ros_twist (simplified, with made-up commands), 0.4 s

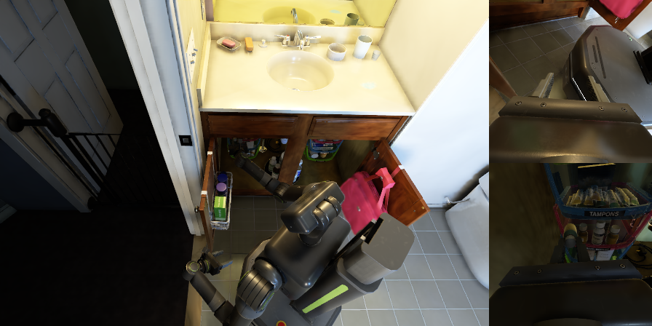R 743 -371 437, 76 -58 -29, -61 -80 0, 21. L 317 149 310, -23 -81 -54, -95 8 29, 65. Camera 21 408 1664, 37 -46 -81, -74 -67 4

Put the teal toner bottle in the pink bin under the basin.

right_twist: {linear: {x: 0.062, y: -0.054, z: -0.026}, angular: {x: 0.10, y: 0.16, z: -0.10}}
right_gripper: {position: 0.015}
left_twist: {linear: {x: 0.000, y: 0.000, z: 0.000}, angular: {x: 0.00, y: 0.00, z: 0.00}}
left_gripper: {position: 0.065}
